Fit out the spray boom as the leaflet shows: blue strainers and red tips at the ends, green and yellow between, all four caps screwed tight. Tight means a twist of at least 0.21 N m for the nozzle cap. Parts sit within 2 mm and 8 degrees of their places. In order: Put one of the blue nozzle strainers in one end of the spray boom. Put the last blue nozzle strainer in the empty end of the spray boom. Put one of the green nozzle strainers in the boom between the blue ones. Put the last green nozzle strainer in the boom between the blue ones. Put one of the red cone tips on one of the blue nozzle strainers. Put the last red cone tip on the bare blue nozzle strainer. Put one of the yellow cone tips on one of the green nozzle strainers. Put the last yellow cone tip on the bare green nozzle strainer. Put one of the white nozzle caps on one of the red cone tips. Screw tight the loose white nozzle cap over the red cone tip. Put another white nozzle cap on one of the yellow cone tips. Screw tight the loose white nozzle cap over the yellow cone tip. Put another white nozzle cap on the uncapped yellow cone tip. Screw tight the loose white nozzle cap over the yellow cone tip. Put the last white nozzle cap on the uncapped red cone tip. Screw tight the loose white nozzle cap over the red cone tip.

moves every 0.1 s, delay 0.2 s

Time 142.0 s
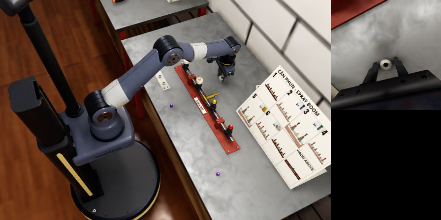C557 R572787479500600500469500595039e500700442

hold
hold
R499497498500499499500
R494487493500495499500
R489476487500489500500
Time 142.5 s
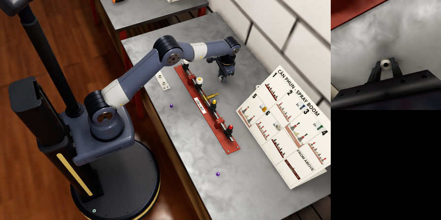C557 R572787478501600500468500595029e500699442

R486468476500477500500
R485467466499464500500
R486469462499456500500
R488472463499454501500
R489474464500453501500
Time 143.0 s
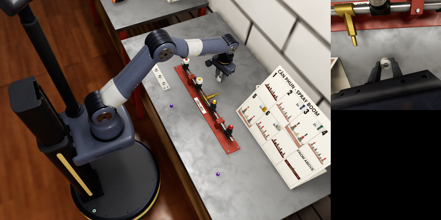C557 R566772465501600500426501567029e491684433

R489475465500453500500
R489475464500452500500
R489476464499453500500
R489476463499452500500
R488475462500453500500
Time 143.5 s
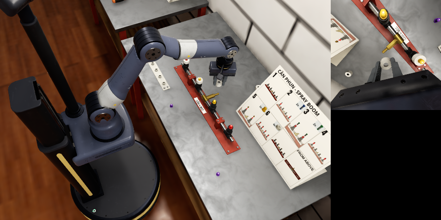C557 R560759446501600500401501485029e482673423

R487475459500455500500
R487478459499459500500
R489489466499470500500
R493501477500484500500
R497504489500493500500
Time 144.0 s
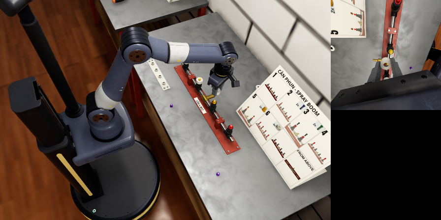C557 R554748424501600500440501420029e472665414

hold
hold
hold
hold
hold
R500500500
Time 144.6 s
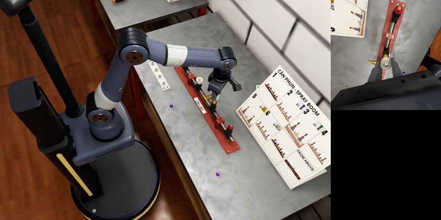C557 R554749423501600500443501418029e472665413

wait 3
R499504500
R499509500
R499512500
R499514499
R499515499
R499514500
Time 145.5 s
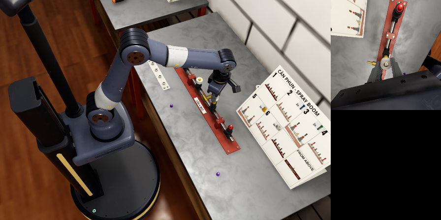C557 R554753423501600500443501418029e473666413

R500510500
R499509500
R499508499
R499506499
R499504500
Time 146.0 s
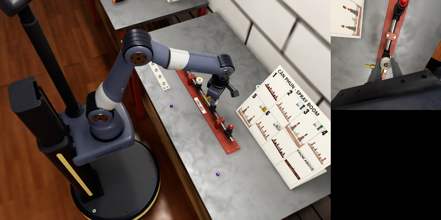C557 R554760423501600500443501418029e475667413

hold
hold
R499501500500522501500
R499501500500544501500
R499501500500555500500
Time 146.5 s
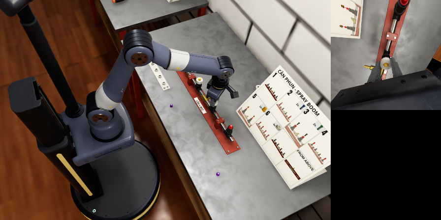C557 R554761423501600500440501420029e476667413

R499501500500559500500
R499501500500560500500
R499501500500561500500
R499501501500560500500
R499501501500561500500
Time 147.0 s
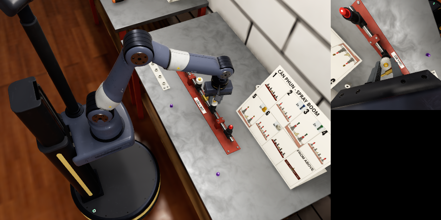C557 R553761423501600500403501523029e476667413

R500501500501561500500
R500501500501560500500
R500501500500561500500
R500501500500561500500
R500501500500560500500
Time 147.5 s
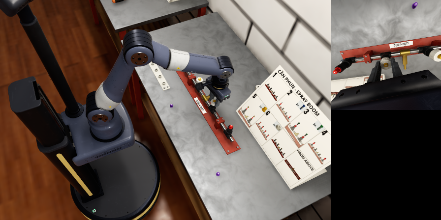C557 R553761423500600500467500595029e476667413

R500501500500561500500
R500501500500561500500
R500500500500560500500
R500500499500561500500
R500500499500561500500
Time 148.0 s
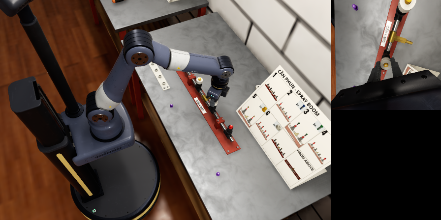C557 R553761423500600500578500562029e476667413

R499500499500560500500
R499500499500560500500
R499500499500557500500
R499500499500552500500
R498500499500531500500
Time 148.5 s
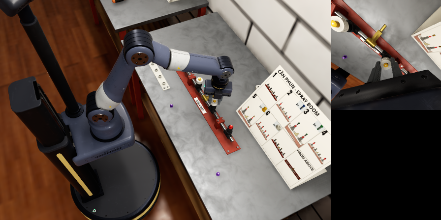C557 R554761423501600500590500457029e476667413

hold
hold
hold
R498500499500500501514
R498500499500500501509
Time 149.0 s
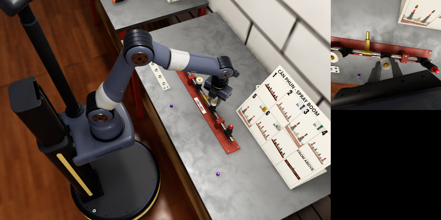C557 R554761423501600500575499434029e476667413

hold
hold
R500499500500488500500
R500499500500467500500
R499499500500450500500
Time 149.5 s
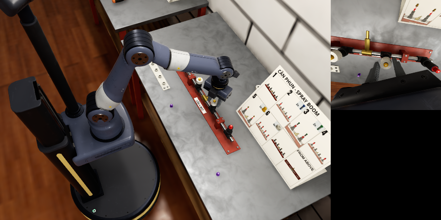C557 R553761423500600500579500439038e476667413

R499499500500444500500
R499500500500441500500
R500500500501440500500
R500499499501440500500
R499499499500440500500
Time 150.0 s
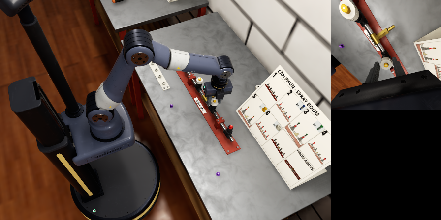C557 R553761423500600500589500547038e476667413

R499500500500440500500
R499500500500440500500
R500499499500440500500
R499499499500440500500
R499500500500440500500
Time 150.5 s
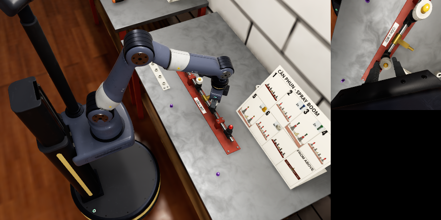C557 R553761423500600500508500600038e476667413

R499500500500440500500
R500499500500440500500
R500499500500440500500
R499499500500440500500
R499500499500440500500
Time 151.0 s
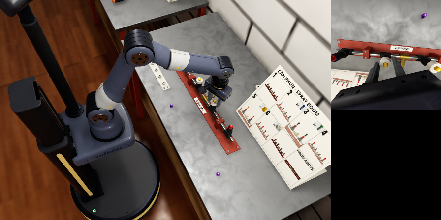C557 R553761423500600500409500541038e476668413

R499500499500439500500
R499499499500440500500
R499499500500441500500
R500499500500444500500
R500500500500458500500
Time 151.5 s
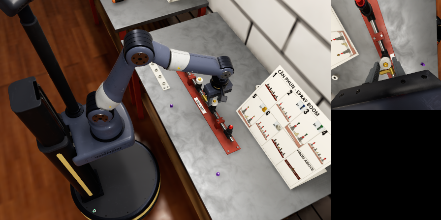C557 R553761423500600500423500436038e476667413

R499500499500481500500
hold
hold
R500499500
R500499500501500500480
hold
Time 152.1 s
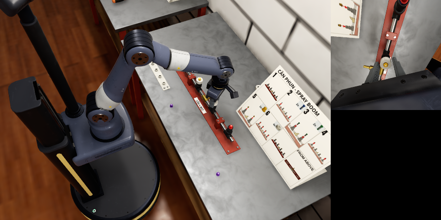C557 R553761423500600499443500418038e476668413

hold
hold
R499500500500512499500
R499500500500533499500
R499500500500549500500
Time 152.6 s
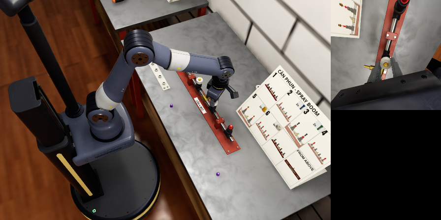C557 R553761423500600500441500419029e476667413

R499500500500556500500
R499500500500559500500
R499500500500560500500
R499500500500560500500
R499500500501560500500
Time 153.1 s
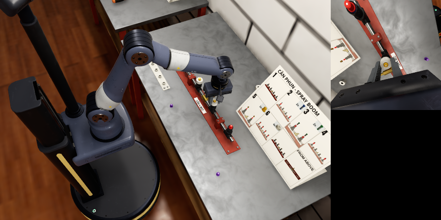C557 R554761423501600499401501512029e476667413

R499500500501560500500
R499499500500561500500
R499499500500560500500
R498499500501560500500
R498499500501560500500
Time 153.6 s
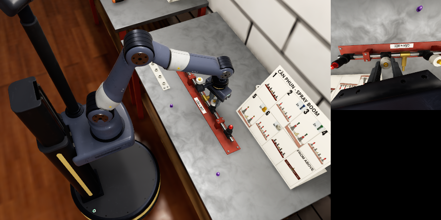C557 R554761423501600499457501590029e476667413

R498499500500560500500
R498499500500561500500
R498499500501561500500
R499499500501560500500
R499499500500560500500
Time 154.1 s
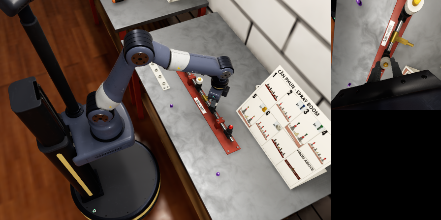C557 R554761423501600500563500578029e476667413

R499499500500559500500
R499499501500561500500
R499499501500559500500
R499499501500556500500
R499499500501542500500
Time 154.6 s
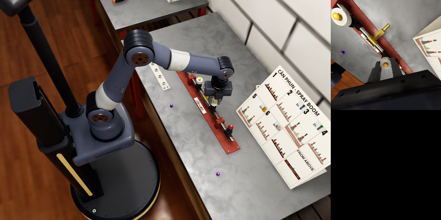C557 R553762423500600499594500467029e476668413

R499499500501520500500
R499499500500505500500
hold
hold
R499499500500500500515
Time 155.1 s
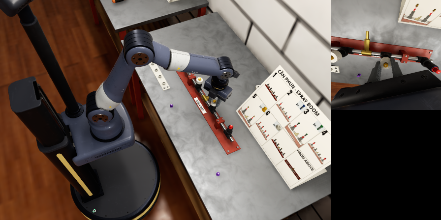C557 R553762423500600500575500434029e476668413

R499499500500500500509
hold
hold
R499500500500488500500
R499500500500467500500
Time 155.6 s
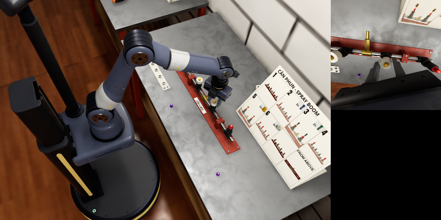C557 R553761423500600500575500434038e476667413

R500499500500451500500
R500499499500443500500
R499499499500440500500
R499500499500440500500
R499500500500441500500
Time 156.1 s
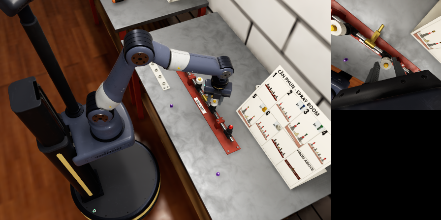C557 R553761423500600500600500504038e476667413

R499500500500440500500
R500499500500440500500
R500499499500441500500
R499499499500440501500
R499499500500439500500
